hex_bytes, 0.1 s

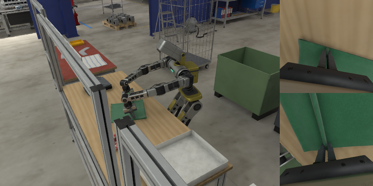R -150 1150 1796, 27 96 3, -96 27 -10, 9. L -124 1152 1535, 26 96 4, -96 26 -11, 5. Base. Camera 1977, -3 51 86, 100 6 0

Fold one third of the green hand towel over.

800800800800800800EBD800800800800800800FFF800800800
